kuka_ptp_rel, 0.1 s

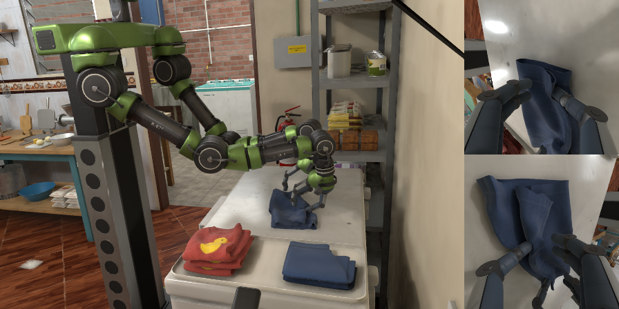R joints -18 46 52 4 -90 -165, 621 -3 42, -57 5 -82, -82 -10 56, 31, tips 0 -25 145, 12 23 147, -12 24 147. L joints -8 30 79 3 -102 -166, 567 123 40, -56 -12 -82, 82 4 -56, 31, tips 0 25 145, 12 -23 146, -12 -23 147. Torso joints 605. Base. Camera 791 -1122 598, -32 90 -30, 95 31 -9

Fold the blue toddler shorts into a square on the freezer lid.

R: PTP_REL {A1 -0.07, A2 -0.08, A3 0.31, A4 -0.21, A5 0.01, A6 0.04}
R: GRIP(31.4)
L: PTP_REL {A1 0.07, A2 -0.01, A3 0.12, A4 0.03, A5 0.13, A6 -0.07}
L: GRIP(31.2)
